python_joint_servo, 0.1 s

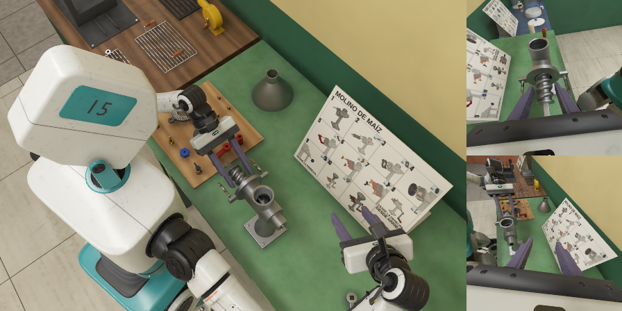R joints -29 71 76 97 -60 104 -41, 341 -468 1156, 49 59 -64, 77 -64 0, 60. L joints 54 9 -53 110 -102 82 -20, 323 -150 1002, -18 -70 -69, -97 25 0, 54. Torso joints 361. Base. Camera -42 -536 2096, 33 36 -88, 62 -78 -9
right.servo_j([-0.510, 1.246, 1.330, 1.688, -1.042, 1.820, -0.720])
right.gripper.move(0.060)
left.servo_j([0.939, 0.155, -0.929, 1.923, -1.782, 1.439, -0.354])
left.gripper.move(0.054)
torso.move(0.361)
base.move(0.000, 0.000, 0.000)

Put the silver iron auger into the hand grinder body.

right.servo_j([-0.511, 1.244, 1.328, 1.688, -1.043, 1.819, -0.723])
left.servo_j([0.858, 0.262, -0.848, 1.969, -1.713, 1.426, -0.457])
torso.move(0.362)
